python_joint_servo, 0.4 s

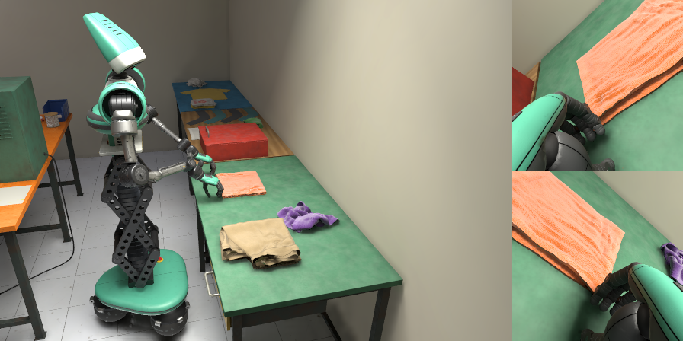R joints -1 29 -41 103 -13 -54 56, 394 -125 827, 9 0 -100, 100 -1 9, 30, tips 15 24 124, 21 69 125, 4 70 125, -13 70 121, -28 71 110. L joints 19 40 -66 102 -9 -57 76, 401 120 828, 10 1 -100, -100 1 -10, 31, tips 15 -24 124, 21 -69 125, 4 -69 125, -12 -70 121, -27 -72 109. Torso joints 423. Base. Camera 134 -1943 1841, 23 87 -43, 97 -25 1
right.servo_j([-0.016, 0.513, -0.715, 1.794, -0.227, -0.940, 0.986])
right.gripper.move(0.030)
right.move_thumb(0.015, 0.024, 0.124)
right.move_index(0.021, 0.069, 0.125)
right.move_middle(0.004, 0.070, 0.125)
right.move_ring(-0.013, 0.070, 0.121)
right.move_little(-0.028, 0.071, 0.110)
left.servo_j([0.333, 0.699, -1.153, 1.776, -0.153, -0.994, 1.324])
left.gripper.move(0.031)
left.move_thumb(0.015, -0.024, 0.124)
left.move_index(0.021, -0.069, 0.125)
left.move_middle(0.004, -0.069, 0.125)
left.move_ring(-0.012, -0.070, 0.121)
left.move_little(-0.027, -0.072, 0.109)
torso.move(0.423)
base.move(0.000, 0.000, 0.000)

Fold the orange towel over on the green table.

right.servo_j([-0.004, 0.522, -0.727, 1.799, -0.209, -0.955, 0.989])
right.move_index(0.021, 0.070, 0.125)
right.move_ring(-0.012, 0.069, 0.121)
left.servo_j([0.332, 0.701, -1.153, 1.782, -0.148, -1.000, 1.321])
left.move_index(0.021, -0.070, 0.125)
left.move_middle(0.004, -0.070, 0.125)
left.move_ring(-0.012, -0.070, 0.122)
